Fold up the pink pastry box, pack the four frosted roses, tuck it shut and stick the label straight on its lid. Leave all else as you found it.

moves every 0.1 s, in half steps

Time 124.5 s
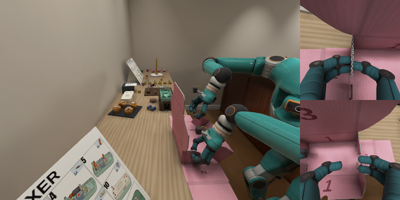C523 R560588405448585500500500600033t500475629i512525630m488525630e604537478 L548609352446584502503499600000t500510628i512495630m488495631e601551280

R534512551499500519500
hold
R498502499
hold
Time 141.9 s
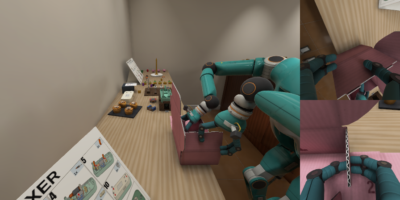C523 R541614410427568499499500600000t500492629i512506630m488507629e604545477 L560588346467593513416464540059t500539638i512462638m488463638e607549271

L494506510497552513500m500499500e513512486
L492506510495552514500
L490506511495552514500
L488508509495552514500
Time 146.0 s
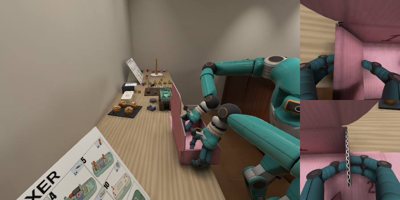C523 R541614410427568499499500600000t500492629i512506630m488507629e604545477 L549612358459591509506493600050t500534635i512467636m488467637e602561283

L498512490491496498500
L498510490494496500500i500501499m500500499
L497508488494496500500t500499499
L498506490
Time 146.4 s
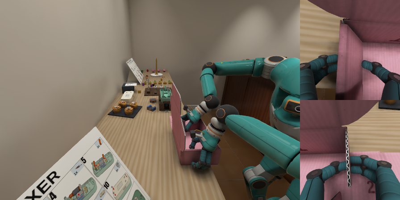C523 R541614410427568499499500600000t500492629i512506630m488507629e604545477 L549614355459591503503498600049t500534634i512468635m488467636e602561285

Lt500498499i500500499m500501499
R500500500500500500500 L500500500i500500499
Li500501499m500501499
Lt500497499i500501499m500501499
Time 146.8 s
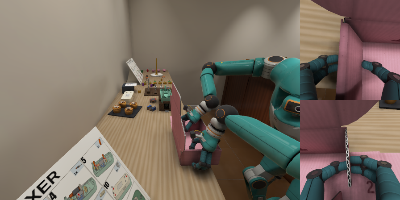C523 R541614410427569498498501600000t500492629i512506630m488507629e604545477 L549615355459591502502499600048t500534633i512468634m488468635e601561285

Lt500496498i500502498m500502498
hold
Lt500495497i500502498m500502498
R499504502t500512492i500487490m500491495 L500502498t500495497i500502498m500502498
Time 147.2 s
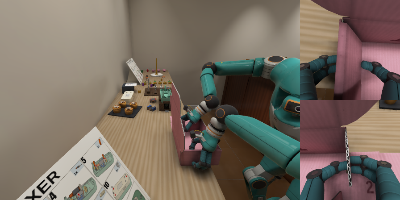C523 R541614410427569498498500600000t500491629i512506630m488507629e604545477 L549614355459591502502499600044t500531632i512471632m488471633e601561285

R499506504500502502500t500513492i500486490 L499504494498500500500t500495497i500503497m500503496
R499508504 Lt500492496i500508497m500507497
L499504496t500492497
L500502498t500493497m500505499
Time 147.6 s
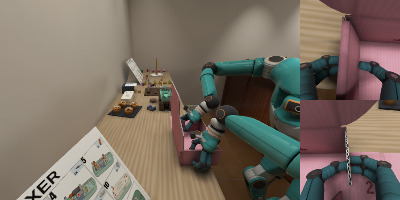C523 R541614410427568499499500600000t500491629i512506630m488507629e604546477 L549615354459591501502500600032t500526629i512477629m488476629e602561284

Lt500494498i500503499m500504499
Lt500494498i500503499m500504499
Lt500493498i500504499m500504499
R499508504 Lt500493498i500505499m500505499
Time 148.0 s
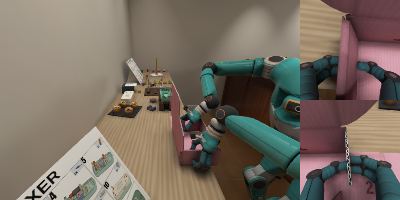C523 R541614410427568499499500600000t500491629i512506630m488507629e604546477 L549615354459591501502500600026t500522628i512479629m488479629e602561284

Lt500492497i500506499m500506499
Lt500491496i500507498m500507498
Lt500490496i500507498m500507498
Lt500489495i500508497m500508497
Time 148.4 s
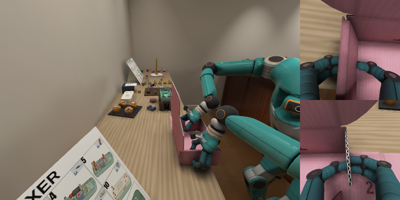C523 R541614410427568499498500600000t500491629i512506630m488507629e604546477 L549615354459591502502499600024t500522629i512480629m488480629e602561284

hold
Lt500488495i500509497m500509497
Lt500488494m500510496
Lt500487494i500510496
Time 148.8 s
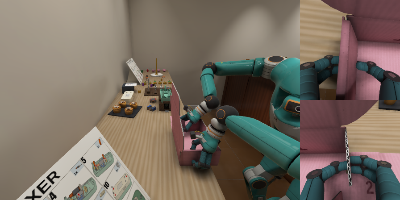C523 R541614410427568499498500600000t500491629i512506630m488507629e604546477 L549615354459591502502499600023t500521629i512481630m488481630e602561284

hold
Lt500487493i500511495m500511495
hold
Lt500488493i500511495m500512495
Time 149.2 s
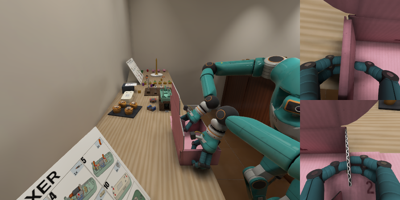C523 R541614410427568499499500600000t500491629i512506630m488507629e604546477 L549615354459591501502499600016t500516628i512484629m488483629e602561284

Lt500488494i500511496
Lt500488494i500511496m500511496
Lt500489494i500511496m500511496
Lt500489494i500511496m500511496
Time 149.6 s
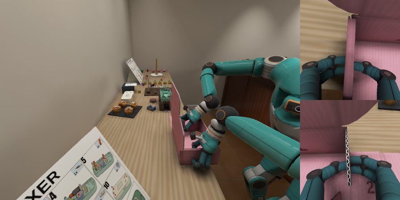C523 R541614411427568499499500600000t500492629i512506630m488507629e604546477 L549615354459591501502500600006t500511627i512488628m488487628e602561284

Li500511496m500511496
Lt500490495i500511496m500511496
Lt500490494i500512495m500512495
L500500506499500504500t500492495i500510496m500510496
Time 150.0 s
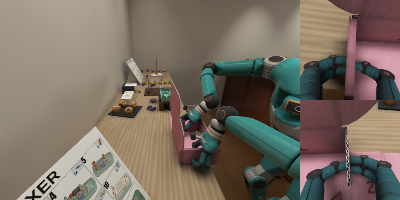C523 R541614411427568499499500600000t500492629i512506630m488507629e604546477 L549615354459591501502500600004t500510628i512489629m488488629e602561284

L499502504500500516500t500494496i500508497m500508497
L499504502502500524500t500495497i500507497m500507497
L500506502502500524500t500496498
L500508502501500520500i500506497m500506498
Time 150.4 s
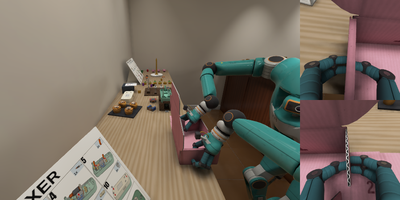C523 R541614411427568499499500600000t500492629i512506630m488507629e604546477 L548615354447584501502500600005t500510628i512489630m488489629e604563282

L499512502500500516500t500496498
L500516502500500515500t500497498m500505499
L500516502499500513500i500505497
Li500504498m500504499
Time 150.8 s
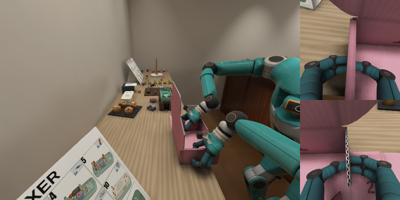C523 R541614411426568499499500600000t500492629i512506630m488507629e604546477 L548614354442581501502500600005t500511628i512489630m488489629e604563281

hold
hold
R498502500
hold
hold
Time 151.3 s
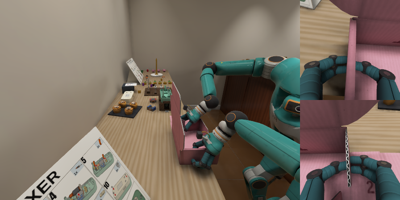C523 R541614411427568499499500600000t500491629i512506630m488507629e604545477 L548615354442582501502500600005t500511628i512489630m488488629e604563281

hold
R498502500
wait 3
Rt500511494i500489493m500492496
Rt500504498i500495498m500497499
Rt500499500i500501500m500501500
Rt500498500i500502500m500502500
Rt500497500i500503500m500504500
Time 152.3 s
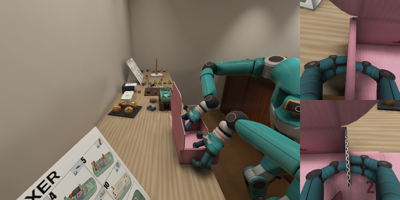C523 R541614411426568499499500600001t500490629i512507631m488508629e604545477 L548614354442581501502500600005t500511628i512489630m488488629e604563281

Rt500496500i500504500m500505500
Rt500488500i500512500m500513501
Rt500482500i500519500m500519501
Rt500479504i500525507m500534508
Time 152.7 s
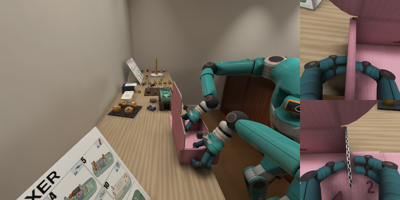C523 R541614411427568499499500600021t500479629i512518631m488517629e604545477 L548614354441581501502500600005t500511628i512489630m488488629e604563281

Rt500482508m500532508
Ri500513506m500529507
Rm500524505
Rm500521505
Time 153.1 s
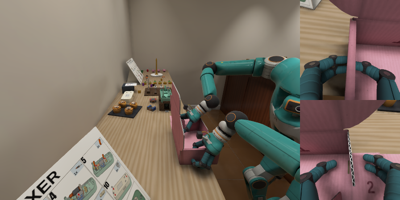C523 R541613410426568499499500600061t500461637i512537638m488542635e604545477 L548615354442581501502500600005t500511628i512489630m488488629e604563281

Rm500517505
Rm500513504
Rm500509504
Rm500507504
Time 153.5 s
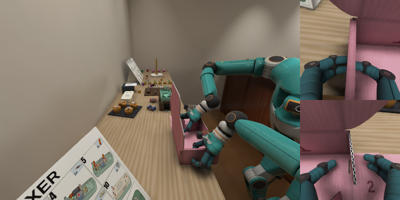C523 R541613410426567500499499600065t500461638i512538638m488547639e603545477 L548615354442581501502500600005t500511628i512489630m488488629e604563281

Rm500505503
R498514507m500504503
R505500503497500495500m500503502
R516482498497500488500m500502502
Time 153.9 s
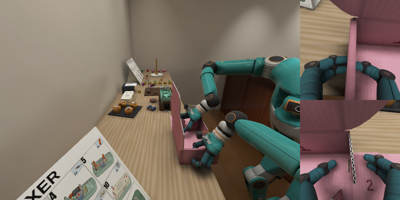C523 R542612410428570500499499600065t500461637i512538638m488547642e603544477 L548615354442582501502500600005t500511628i512489630m488488629e604563281

R521460495497502486500m500500501
R524444496498502484500m500493498
R527432510498502476500m500491497
R531424523496504468500m500492497
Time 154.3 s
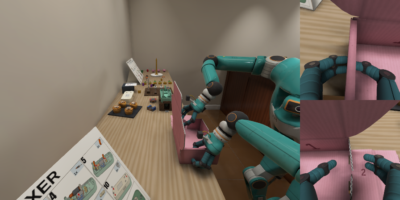C523 R549599411439580500501501600062t500461637i512538638m488541640e605535479 L548614354441581502502500600005t500511628i512489630m488489629e604564281

R539436531490516476500
R544462534481532488500e527472532
R546482534473546501500e528490536
R546492534471554509500e525504533
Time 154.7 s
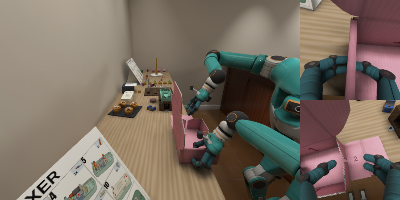C523 R559591419444583502527516595060t500461637i512538638m488538639e610527487 L548614354441581502503500600005t500511628i512489630m488489629e604564281

R546498534470556512500e524512531
R544500534469556510500
R539504538469556508500
R533510539469554506500
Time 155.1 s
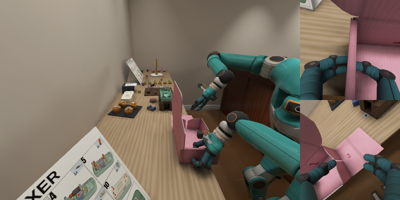C523 R568591427440580507560539570060t500461637i512538638m488538639e616530494 L548614354441581502503500600005t500511628i512489630m488489629e604564281

R524516539468554504500
R517522543467554500500
R509528545464554497500e534508526
R504534547464552495500
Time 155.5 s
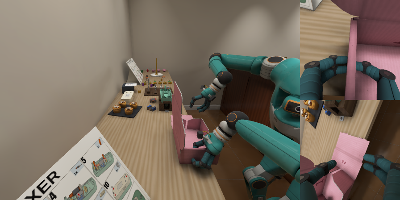C523 R572596436444582510581552529060t500461637i512538638m488538639e623533500 L548614354441581502503500600005t500511628i512489630m488489629e604564281

R501540545466550494500
R499544544466548496500
R497550536474540503500
R497558528484530508500
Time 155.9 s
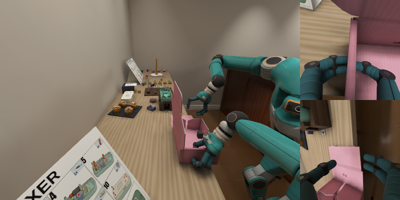C523 R572606445447584509584554490060t500461637i512538638m488538639e630537506 L548614354441581502503500600005t500511628i512489630m488489629e604564281

R498566517493520514500
R498568509501514518500e494552493
R499546502503508514500
hold
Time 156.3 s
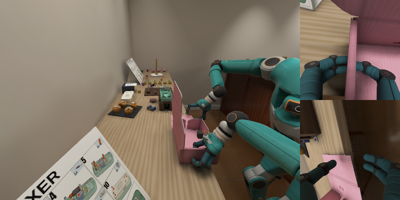C523 R571617447440579514577562482060t500461637i512538638m488538639e630546505 L548614354441581502503500600005t500511628i512489630m488489629e604564281

hold
hold
hold
R477500506500504500500
R456498513500508500500
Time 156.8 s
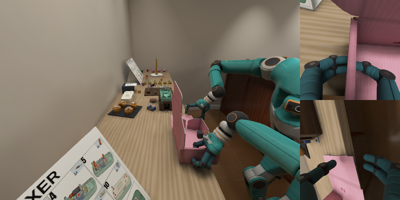C523 R568617448440578515576562481060t500461637i512538638m488538639e630547505 L548614354441581502503500600005t500511628i512489630m488489629e604564281

R458486513500508498500
R473472507500508498500
R486456502500508500500
R493444498500508500500
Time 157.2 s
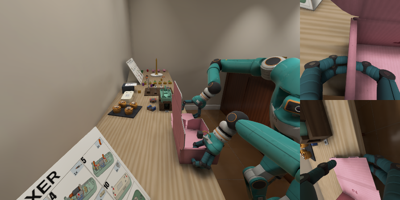C523 R563609449441579519575562476060t500461637i512538638m488538639e628544504 L548614354441581502503500600005t500511628i512489630m488489629e604564281

R494434491500508500500e488466493
R494430483499510496500e480464487
R493430471498512490500e470468479
R490434461493512481500
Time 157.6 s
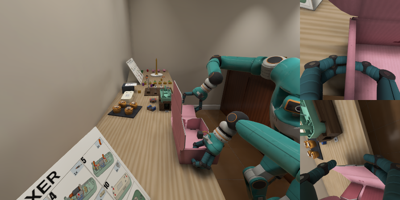C523 R563596445445581521575559471061t500461637i512538638m488539639e623537501 L548614354441581502503500600005t500511628i512489630m488489629e604563281

R488450452488504470500m500498499
R486464444486494462500
R484478438489480466500
R484488438491468473500
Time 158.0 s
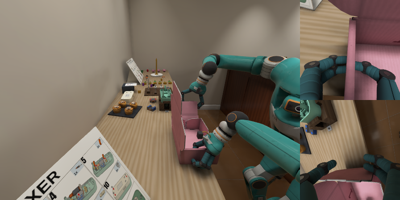C523 R560587431467594511590535473060t500461637i512538638m488538638e615534493 L548614354441581502502500600005t500511628i512489630m488489629e604563281

R485496442494456483500
R489498449498450492500m500499500
R494502460500448502500
R495506470500448508500
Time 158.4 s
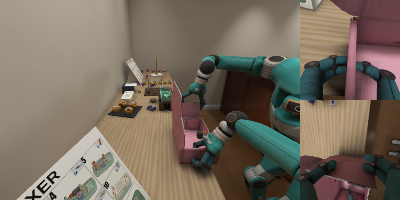C523 R559587421469595498595531508060t500461637i512538638m488538638e611535488 L548614354441581501502500600005t500511628i512489630m488489629e604563281

R495508481501448510500
R496506484502448510500m500500501
R495506487503446512500m500501500e512498514
R491506490503446512500
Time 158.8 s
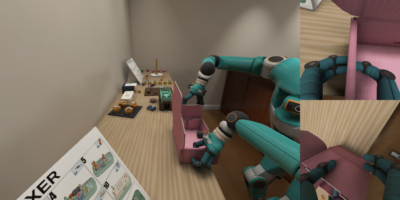C523 R558588418465593488584537540060t500461637i512538638m488538639e613535491 L548614354441581502503500600005t500511628i512489630m488489629e604564281

R490506492505448511500
R489508490505448513500
R487510491505448513500
R487512491505448513500
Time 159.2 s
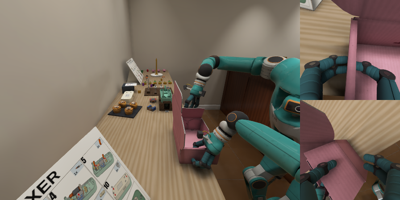C523 R555589416463590476555542573060t500461637i512538638m488538638e615537493 L548614354441581502503500600005t500511628i512489630m488489629e604564281

R487514491505448513500
R489516490506448515500t500499501
R489518490508448516500
R488520493508450516500e502504501
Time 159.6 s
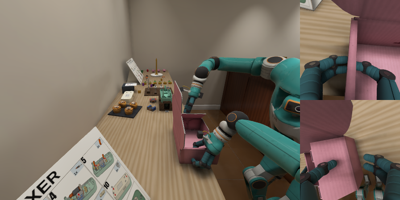C523 R553592414464587466518542589059t500462637i512538638m488538638e617539495 L548614354441581502503500600005t500511628i512489630m488489629e604564281

R488522493511450518500
R489520497511454518500
R495518497509470510500
hold
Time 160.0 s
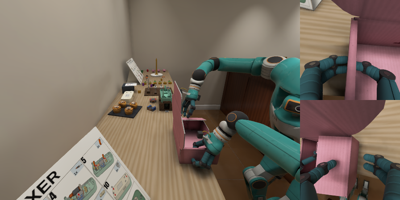C523 R551595413465585461489537592060t500461638i512538638m488538638e617540495 L548614354441581502503500600005t500511628i512489630m488489629e604563281

Rt500499500
hold
R500506498
R500518492498500500500
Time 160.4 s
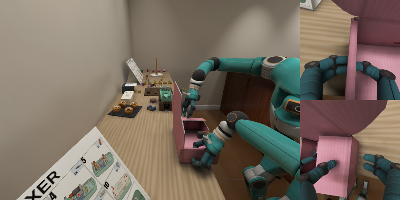C523 R551595412465585461489538592060t500461637i512538638m488538638e617540495 L548614354441581502503500600005t500511628i512489630m488489629e604563281

R500528485495498503500
R499528480497498505500t500499501
R494522477501500506500
R490520478508504506500
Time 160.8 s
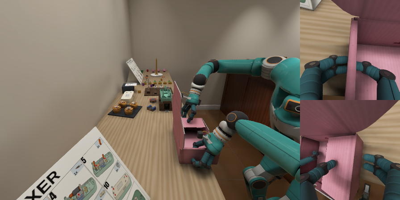C523 R550600408461583460487538591061t500460638i512538638m488538638e616544493 L548614354441581502503500600005t500511628i512489630m488489629e604563281

R489518480514508507500
R486518485520510507500t500501500
R487520491524512506500
R491514496517508504500
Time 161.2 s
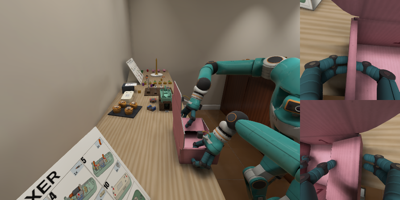C523 R548603405455586475492524597061t500460638i512538638m488538638e610545487 L548614354441581502503500600005t500511628i512489630m488489629e604563281

R496506499t500502500
hold
hold
R496510501503502497500i500496495m500495495
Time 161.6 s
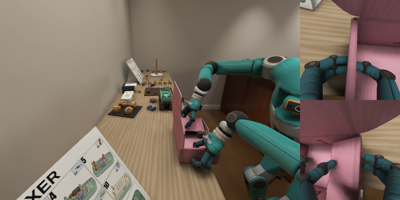C523 R548604406455586476492523597061t500460638i512538638m488538638e609545485 L548614354441581502503500600005t500511628i512489630m488489629e604563281

R496516501507504496500t500501499i500495493m500495493
R494518501510506498500i500495493m500495493
R494518501510506498500i500495496m500496496
R494520501510504498500t500501501i500495499m500495499
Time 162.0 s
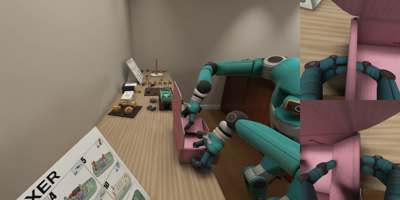C523 R547607406456588484497517599054t500460637i512531631m488531631e607546482 L548614354441581502503500600005t500511628i512489630m488489629e604563281

R495520503510504498500i500495500m500495500
R497518503508504498500t500501501i500495500m500495500
R497518503508504498500i500495500m500495500
R495518503509504496500i500495500m500495500
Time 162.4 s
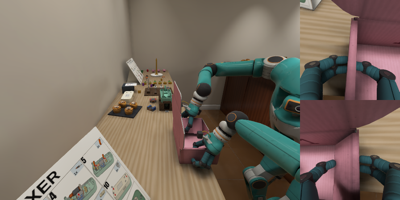C523 R547611407457590490500511599049t500460638i512525631m488526631e605547479 L548614354441581502503500600005t500511628i512489630m488489629e604563281

R495516503509504496500i500499500m500495500
R497514503508502498500t500509495i500498499m500498499
R497514505508502498500t500517491i500494497m500495497
R498512509508504498500t500523488i500489495m500490495
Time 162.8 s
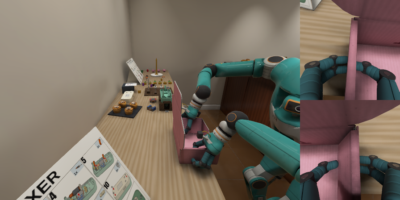C523 R546613408459591496502505600039t500466634i512523630m488523630e604548476 L548614354441581502503500600005t500511628i512489630m488489629e604563281

R497510511506504500500t500518492i500489495m500489495
R497508511506502500500t500511495i500487496m500486496
R497508513506502499500t500510495i500488496
R497508513506504499500t500512495i500488496m500488496 Lt500495497i500504498
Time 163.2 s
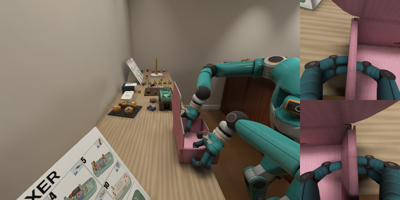C523 R546614410459591500504501600023t500475629i512515628m488515628e603548475 L548614354441581502503500600005t500511628i512489630m488489629e604563281

R499508511504502499500i500489496m500489496
Rt500515495i500488495m500488495
Rt500514496i500488495m500488495
Rt500513496i500488495m500488495
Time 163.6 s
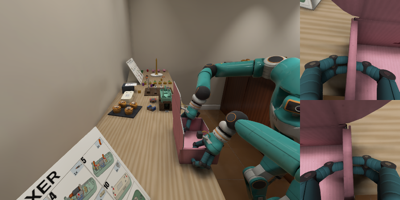C523 R546615411459591502504500600011t500481628i512510627m488510627e603548476 L548614354442581502503500600005t500511628i512489630m488489629e604563281

Rt500512497i500488495m500488495
Ri500488494m500488495
Rt500509498i500488494m500489495
Rt500509498i500488494m500488495
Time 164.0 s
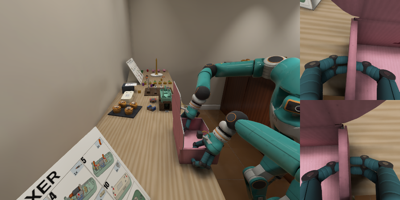C523 R546615412459591502505500600005t500485628i512506627m488506627e604548476 L548614354442581502503500600005t500511628i512489630m488489629e604563281

hold
Ri500488493m500488494
Rm500490494
R499506494501500510500t500506499i500490494m500491496
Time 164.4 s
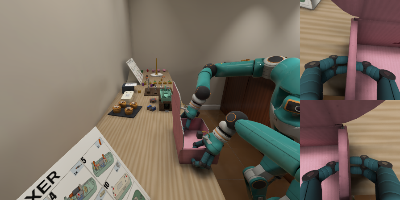C523 R546614412458591502505499600005t500484629i512506628m488506628e603548476 L548615354442581502502500600005t500511628i512489630m488489629e604563281

R499508494500500523500t500505499i500491494m500493496
R501510496500500525500t500504499i500492494e507508511
R501512496499498521500
R501514496501498518500t500504498m500494497
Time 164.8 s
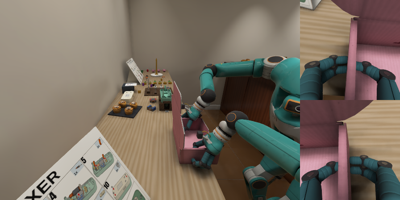C523 R546614412444583502504500600005t500484630i512506628m488506627e605549478 L548614354441581502502500600005t500511628i512489630m488489629e604563281

R501518496500500516500i500493495
R501522496499500513500t500506495i500497499m500497500
R501524496501500510500t500506496i500498500
hold
hold
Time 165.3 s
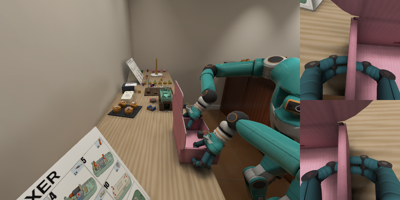C523 R546614412441581501504501600005t500484629i512506629m488506628e605549479 L548614354440580502502500600005t500511628i512489630m488489629e604564281

R481516497 L479514499
R462512497 L461508500
R448508497t500507497i500495499m500495499 L448504499
R444508498 L444504500
